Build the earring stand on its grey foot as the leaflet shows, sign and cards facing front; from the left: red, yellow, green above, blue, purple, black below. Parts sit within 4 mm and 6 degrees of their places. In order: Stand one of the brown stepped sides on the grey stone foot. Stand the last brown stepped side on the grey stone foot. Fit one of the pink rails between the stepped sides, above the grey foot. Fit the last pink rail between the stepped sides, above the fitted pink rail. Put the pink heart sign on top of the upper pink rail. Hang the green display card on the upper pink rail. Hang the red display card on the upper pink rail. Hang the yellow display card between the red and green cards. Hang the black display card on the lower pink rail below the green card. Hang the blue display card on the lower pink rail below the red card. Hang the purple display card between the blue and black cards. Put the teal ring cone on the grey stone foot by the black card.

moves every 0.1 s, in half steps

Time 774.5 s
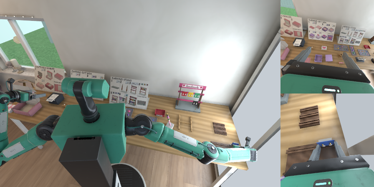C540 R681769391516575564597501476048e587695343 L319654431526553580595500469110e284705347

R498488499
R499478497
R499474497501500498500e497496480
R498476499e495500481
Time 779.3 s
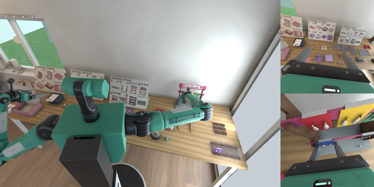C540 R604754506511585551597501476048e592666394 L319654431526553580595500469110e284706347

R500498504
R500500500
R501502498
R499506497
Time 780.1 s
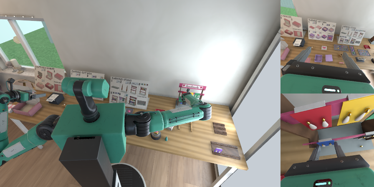C540 R604758506511585551597501476048e592667396 L319654431526553580595500469110e284706347

hold
hold
R501498498500500500506
hold
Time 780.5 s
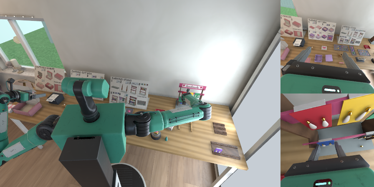C540 R604758506511585551597501476054e592667396 L319654431526553580595500469110e284706347

hold
hold
hold
hold
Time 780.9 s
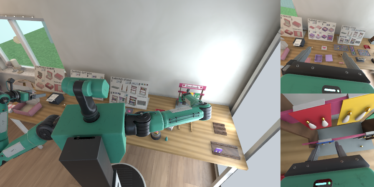C540 R604758506511585551597501476054e592667396 L319654431526553580595500469110e284706347

R493484478
R490468455
R490448436502500501500
R492436426503498499500
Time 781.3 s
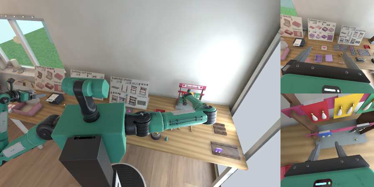C540 R602750496511585552597501476054e594664386 L319654431526553580595500469110e284706347

R502430423507496498500
R511428423509494499500
R521428424511492500500
R526426428513492501500e496490395
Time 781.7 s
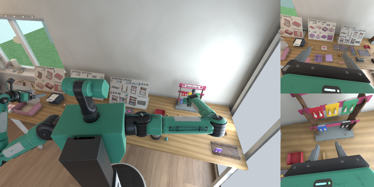C540 R605735480510581558598502481054e596659363 L319654431526553580595500469110e284706347

R529428430513492499500e490498398
R528434434511492498500e485500406
R520448448509494499500
R512464464506494500500
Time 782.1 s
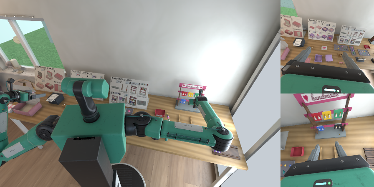C540 R610722467507576565599502486054e593659344 L319654431526553580595500469110e284705347

R507482481
hold
hold
hold
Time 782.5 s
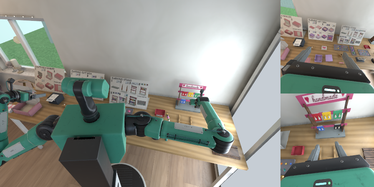C540 R611721466506575566599503487054e593659341 L319654431526553580595500469110e284705347

R499498497 B500500499
B500500490
B500500474
B501499457
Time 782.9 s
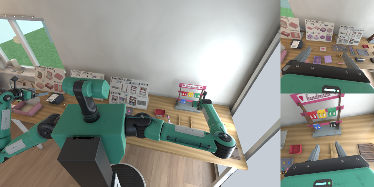C540 R617721456510575565598503482054e592659335 L323654437531553579593500464110e284706352

B501499445
B501499440
B500499442
B500499450
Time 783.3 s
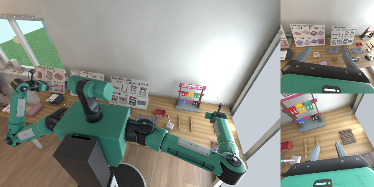C540 R633721423521575562594503465054e588659308 L341654456544554572585500448110e287705378

B500500464
R498496499501500498500 B501500482
hold
hold
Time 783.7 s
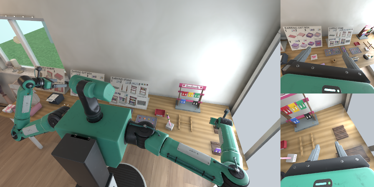C540 R637721414525575562592502461054e585659298 L347654460547554570583500444110e290705388

hold
hold
hold
hold
hold
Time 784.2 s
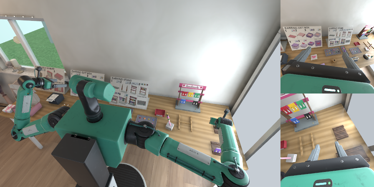C540 R637721414525575562592502461054e585659298 L347654460547553570583500444110e290705388

R498504499 L499506497
R499516497e500518500 L499518497e500518500
R499530497e500536500 L498530499e497532501
R498542499e500544500 L498542499e500544500
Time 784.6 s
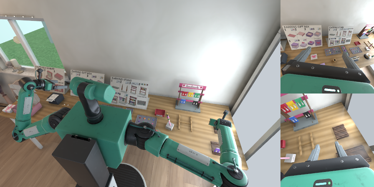C540 R637725414525575561592502461054e585663298 L347658460547553570583500444110e290710388

R498546499e501540503 L499548497e504550495
R499548497e501540503 L499550497e504550495
R499540497e500542500 L499542497e500544500
R498538499e500542500 L499540497e500542500
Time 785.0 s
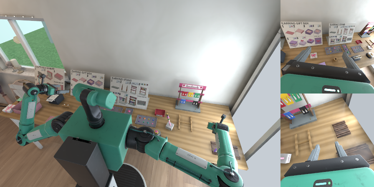C540 R637735414525575561592502461054e585672298 L347669460547553570583500444110e291720387

R500538500e500540500 L496540499e500540500
R500538500e500542500 L496540499e500540500
R498536499e500542500 L499538497e499538502
R499538497e500540500 L499538497e500540500
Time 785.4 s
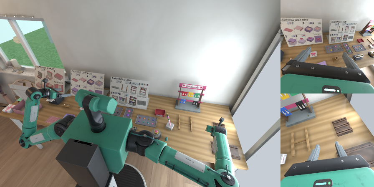C540 R637744414525575562592502461054e585681299 L347678460547553570583500444110e291729387

R499538497e500538500 L498538499e500538500
R499528497e499538497 L498530499e496530505
R498512499e499530497 L499516497e493516508
R498502499
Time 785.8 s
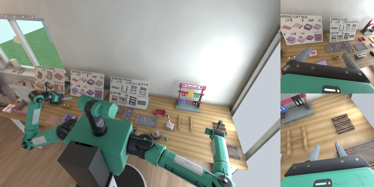C540 R637750414525575562592502461054e585689298 L347684460547554570583500444110e290736388

hold
hold
hold
R500498494500500500506
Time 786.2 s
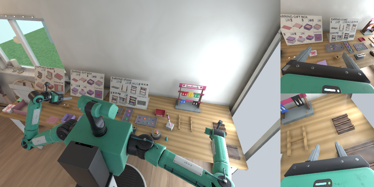C540 R637750414525575562592502461054e585689298 L347684460547553570583500444110e290736388

R502498473505498498500
R503496448508494497500
R505492420510492495500e454516435
R507492406513492494500e439534425
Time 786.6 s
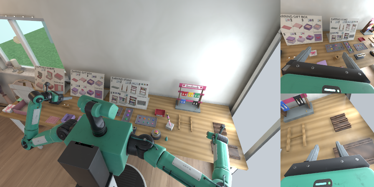C540 R637750406524572565593502463060e579690289 L347684460547553570583500444110e290736388

R509492399516490493500e431552424 L498498499
R509494399516490493500e429562434
R508502398515490495500
R508508409515490495500
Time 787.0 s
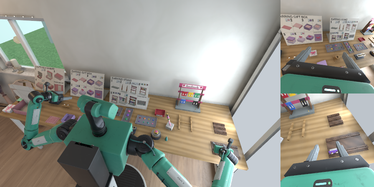C540 R639749382522562575596501471060e563703274 L346684460547553570583500444110e290735388

R508532430513492494500
R508552458508494495500
R508556484503496497500
R506546500e500534511
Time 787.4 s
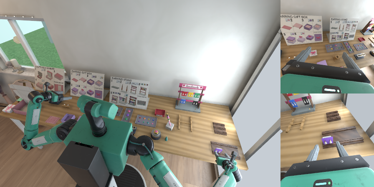C540 R641759371520556581597500476060e556716272 L346684460547553570583500444110e290735388

R502524505500500500500e502520507
hold
R498498499
hold
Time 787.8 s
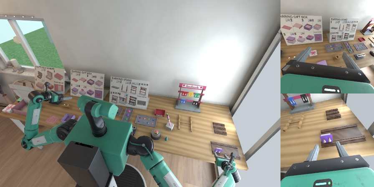C540 R641762372520556581597500476060e557718273 L346684460547553570583500444110e290735388

R499500502
R503512514
R505522526497500501500
R508526529
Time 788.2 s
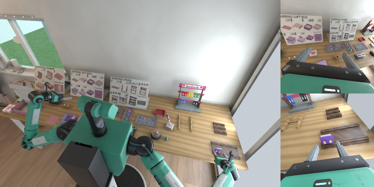C540 R642765375520557580597500476060e559718275 L346684460547553570583500444110e290735388

R507522526
R507518522
R504512517
R501506509
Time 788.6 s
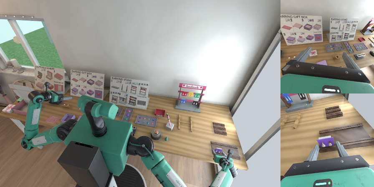C540 R644769380520557580597500476060e563719278 L347684460547553570583500444110e290735388

hold
hold
R500498500500500500497
R500498500
hold
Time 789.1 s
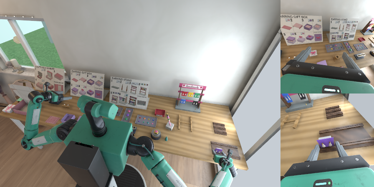C540 R644769380520557580597500476057e563719279 L346684460547553570583500444110e290735388

R498498499500500500497
hold
R498498499500500500497
hold
